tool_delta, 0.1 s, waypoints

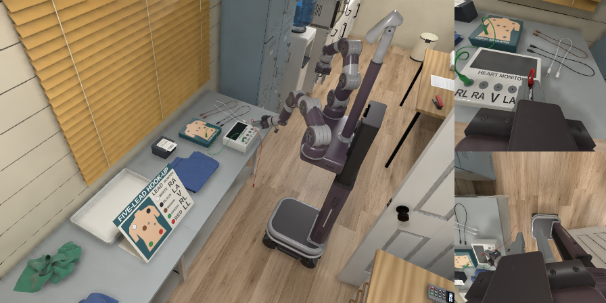R 650 1075 1764, -1 100 4, 95 2 -30, 28. L 242 1351 1642, -76 51 40, 48 2 88, 11. Base. Camera 2253, 3 70 71, 100 -4 0

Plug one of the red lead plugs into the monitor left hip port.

R499500500500500500500 L500501500501500500490 B500500500
